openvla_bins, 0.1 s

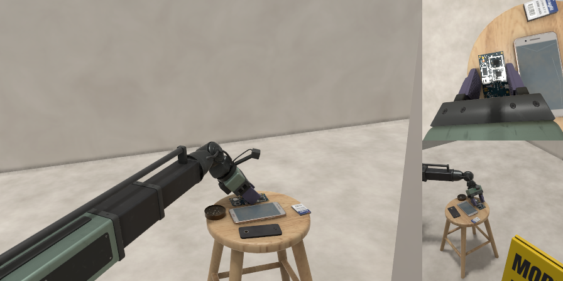R 120 160 1129, 68 64 35, 19 32 -93, 51. Camera 1009, -7 -94 -33

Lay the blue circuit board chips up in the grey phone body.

128 122 126 128 128 128 110
